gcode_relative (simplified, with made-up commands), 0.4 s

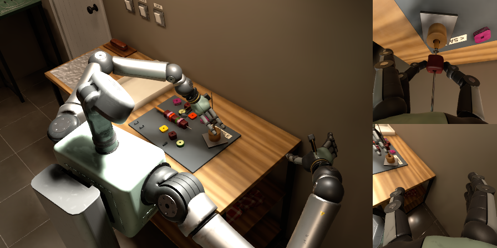R 528 -426 317, 77 48 -42, 62 -72 33, 126, tips 0 -75 145, 23 74 147, 0 74 147, -23 74 147. L 649 58 146, 36 -31 -88, 60 80 -3, 29, tips 0 24 144, 23 -87 141, 0 -22 146, -23 -87 141. Base. Camera -375 -690 1249, 56 50 -66, 60 -80 -9

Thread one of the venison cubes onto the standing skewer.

T2 G91 G1 X0.5 Y0.2 Z-20.3 A0.0 B0.0 C0.0 S13.9
